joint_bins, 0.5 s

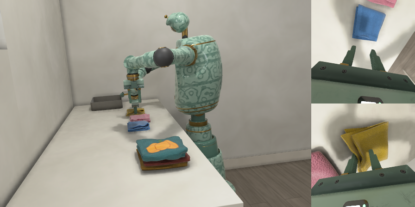R joints 82 -2 -107 79 111 -121 115, 435 -29 839, 9 -45 -89, 18 -87 46, 32. L joints 108 74 -106 129 -123 100 -53, 369 317 980, 0 0 -100, -97 -23 0, 41. Torso joints 331. Base. Camera 102 1774 1282, 10 -97 -22, -99 -9 -6

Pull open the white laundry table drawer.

126 126 142 131 127 131 126 75 127 127 128 128 128 127 129 95 129 128 128 128
